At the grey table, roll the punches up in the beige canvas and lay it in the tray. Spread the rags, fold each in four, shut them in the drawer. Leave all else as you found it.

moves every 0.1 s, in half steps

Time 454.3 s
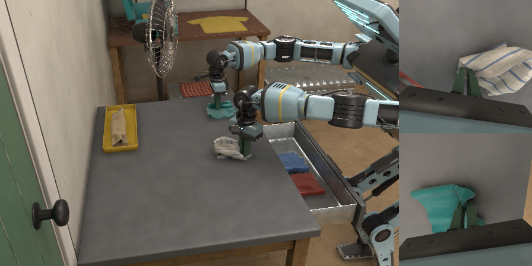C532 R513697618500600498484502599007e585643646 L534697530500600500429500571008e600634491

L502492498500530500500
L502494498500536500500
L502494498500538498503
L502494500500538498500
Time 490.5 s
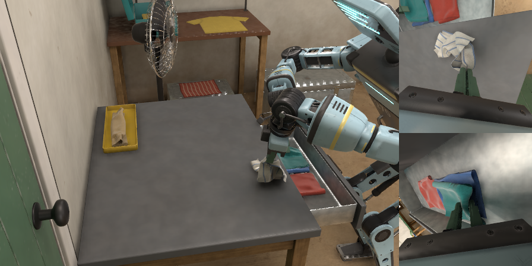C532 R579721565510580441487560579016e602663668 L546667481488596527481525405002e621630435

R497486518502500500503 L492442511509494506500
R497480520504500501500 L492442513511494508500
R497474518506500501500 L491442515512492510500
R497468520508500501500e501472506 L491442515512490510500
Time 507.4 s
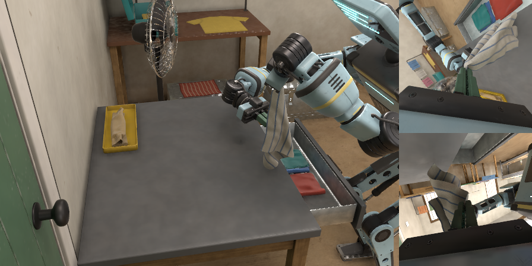C532 R557666523559526423579500561004e580656619 L553620511502569572440558446002e609630452

hold
hold
hold
hold
R500500500500500500504
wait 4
R495490517505506505500 L500498498498490500500
R492480535511510508500 L501496496496478497500
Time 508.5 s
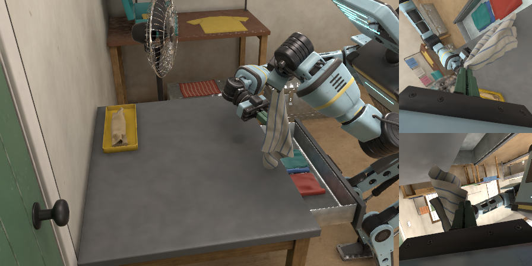C532 R556665525556530422581500559002e580655621 L553620510499570571443558442002e610630451

R491474543515510509500 L503494496496474497500
R491474539515510509500 L503496496496474497500
R490474537515512509500 L501498494497474495500
R492474535515512509500 L503498494499474496500
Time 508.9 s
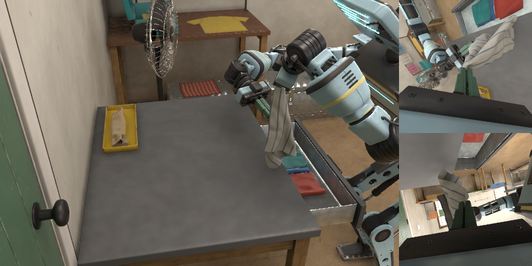C532 R554659534547542422586500551002e581648632 L553619509487572568458558430002e612630446

R492474533515510509500 L503498496496474497500
R493472531515510509500 L503498496497476495500
R493472531513512508500 L503500496499482494500
R493472529513514506500 L503502496501486492500e510498488
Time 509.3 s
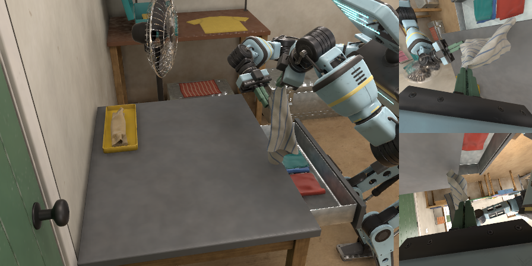C532 R553653541537552423590500543002e582641639 L554619509479574564472558424002e614630443

R493472529515514505500 L505506497501490492500
R493470527515514507500 L505508495504490490500
R492470525513514506500e511460520 L505510497504490490500
R492470523513512504500e513456516 L504510499503490492500
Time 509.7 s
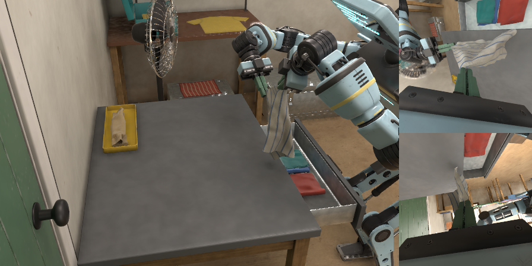C532 R551647547527562426594500534002e585632644 L555622508479574564482562423002e616631441

R494470521513512504500e512462514 L504510499503490492500
R497470520513514506500 L507510497502490490500
R497476518513512508500 L506516499502492490500
R498472514511508510500 L504514501501492494500
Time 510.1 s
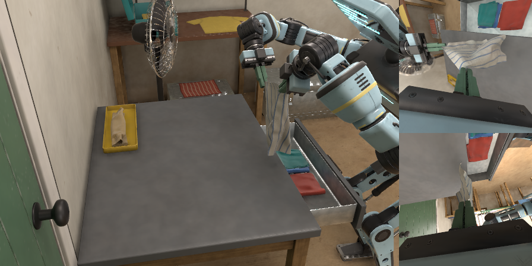C532 R550640551516570430597502525002e588625647 L556624508479574564491564424002e617632439

R498472512509506508500 L506516499499492494500
R498474514509506508500 L508516499499494494500
R498474512509508510500 L508520501499494494500
R500474510509508510500 L506522501499492494500
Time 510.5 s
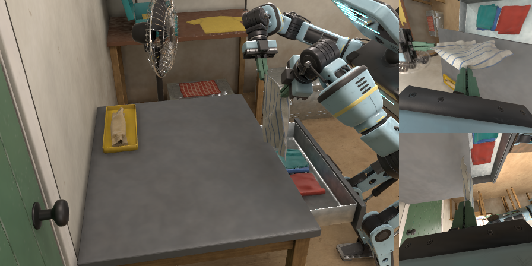C532 R550635553509575434598506521002e589619648 L558627508479575563498564423002e618634438

R501474508509508510500 L508522501501492494500
R501478506507506507500 L508522501501494494500
R501486504505504505500 L504514499
hold
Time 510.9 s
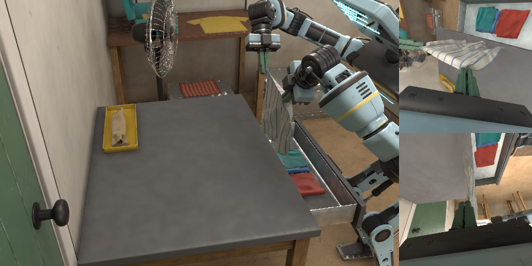C532 R551630555502578438598511517002e591615648 L559632508479576562503564423002e619637436

L500500500
hold
hold
hold
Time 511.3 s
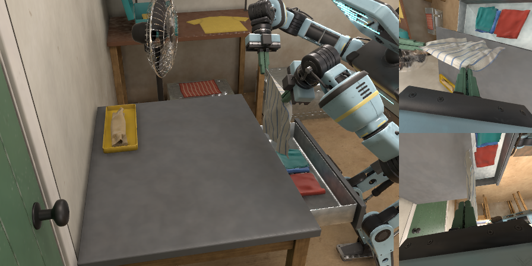C532 R550630555502578438598511517002e591615648 L559632508479576562503564423002e619637436

hold
hold
hold
hold
